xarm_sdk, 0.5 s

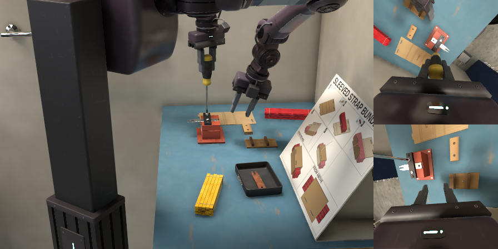R 463 -130 118, -1 37 -93, 53 -78 -32, 40. L 475 2 237, 0 0 -100, -90 43 0, 29. Base. Camera -843 -795 707, 76 51 -40, 55 -84 -2
right.set_servo_cartesian([463.2, -130.3, 118.4, -160.9, -11.1, 30.2])
right.set_gripper_position(310)
left.set_servo_cartesian([475.4, 1.6, 236.8, -179.9, 0.3, -115.7])
left.set_gripper_position(223)
base.move(0.0, 0.0, 0.0)

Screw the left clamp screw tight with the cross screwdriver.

right.set_servo_cartesian([463.8, -130.2, 118.0, -160.8, -11.0, 30.2])
left.set_servo_cartesian([475.3, 1.3, 233.1, -180.3, 0.0, -179.3])
left.set_gripper_position(0)
base.move(0.1, 0.0, 0.0)
